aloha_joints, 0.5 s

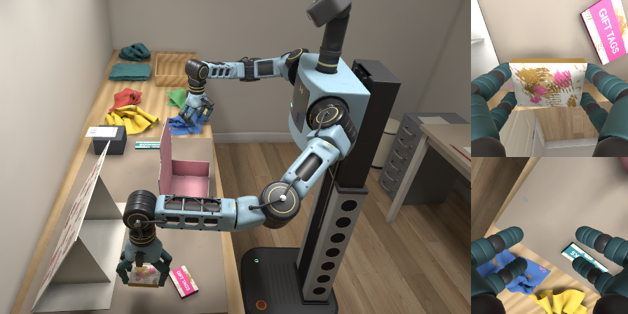R joints 52 48 -51 108 69 -105 3, 456 -221 962, -1 0 -100, 70 71 -1, 47, tips 19 -32 116, 19 32 115, -19 32 116, -19 -32 115. L joints 53 49 -41 59 60 -92 -4, 545 463 903, 1 0 -100, -100 5 -1, 70, tips 19 41 131, 19 -44 131, -19 -44 131, -19 42 131. Torso joints 734. Base. Camera 403 1037 1669, -8 -82 -57, -100 4 8
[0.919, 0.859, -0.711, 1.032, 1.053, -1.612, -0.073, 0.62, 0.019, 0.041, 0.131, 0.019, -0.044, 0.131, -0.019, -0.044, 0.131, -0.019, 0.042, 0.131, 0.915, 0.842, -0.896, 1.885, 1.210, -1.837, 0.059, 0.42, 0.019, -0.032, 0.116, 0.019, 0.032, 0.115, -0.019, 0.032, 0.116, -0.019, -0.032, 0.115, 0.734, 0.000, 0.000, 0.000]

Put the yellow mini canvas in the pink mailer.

[0.735, 1.008, -0.724, 1.682, 1.177, -1.691, -0.049, 0.49, 0.019, 0.030, 0.130, 0.019, -0.026, 0.130, -0.019, -0.026, 0.130, -0.019, 0.024, 0.130, 0.917, 0.842, -0.895, 1.884, 1.211, -1.839, 0.059, 0.42, 0.019, -0.032, 0.116, 0.019, 0.032, 0.116, -0.019, 0.032, 0.116, -0.019, -0.033, 0.116, 0.733, 0.000, 0.000, 0.000]
